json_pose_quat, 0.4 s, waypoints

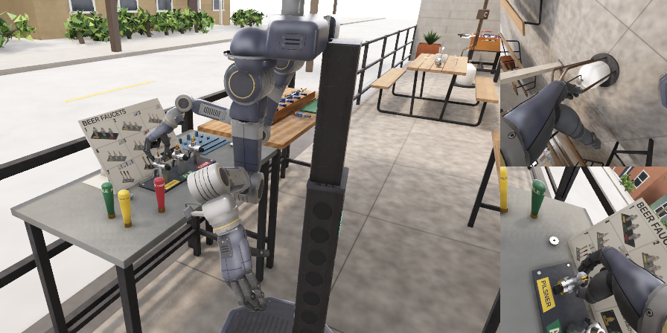R 541 -85 117, 0 0 -100, 85 53 0, 28, tips 15 24 124, 24 67 125, 7 67 125, -10 40 66, -21 39 60. L -29 463 138, -58 -43 -69, 5 -87 50, 96, tips 15 12 123, 21 -106 124, 4 -106 125, -13 -107 122, -28 -104 102. Base. Camera -182 1053 682, 27 -87 -42, -95 -30 3
{"right": {"position": [0.541, -0.085, 0.117], "rotation": [0.001, 0.487, 0.873, 0.000], "gripper": 0.028, "thumb": [0.015, 0.024, 0.124], "index": [0.024, 0.067, 0.125], "middle": [0.007, 0.067, 0.125], "ring": [-0.010, 0.040, 0.066], "little": [-0.021, 0.039, 0.060]}, "left": {"position": [-0.029, 0.463, 0.138], "rotation": [0.251, 0.917, -0.056, -0.303], "gripper": 0.096, "thumb": [0.015, 0.012, 0.123], "index": [0.021, -0.106, 0.124], "middle": [0.004, -0.106, 0.125], "ring": [-0.013, -0.107, 0.122], "little": [-0.028, -0.104, 0.102]}, "base": [0.000, 0.000, 0.000]}

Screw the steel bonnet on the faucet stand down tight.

{"right": {"position": [0.540, -0.084, 0.116], "rotation": [-0.001, 0.567, 0.824, -0.002], "gripper": 0.008, "thumb": [0.019, 0.060, 0.110], "index": [0.021, 0.051, 0.120], "middle": [0.005, 0.050, 0.118], "ring": [-0.010, 0.040, 0.061], "little": [-0.021, 0.040, 0.056]}, "left": {"position": [-0.029, 0.462, 0.138]}}
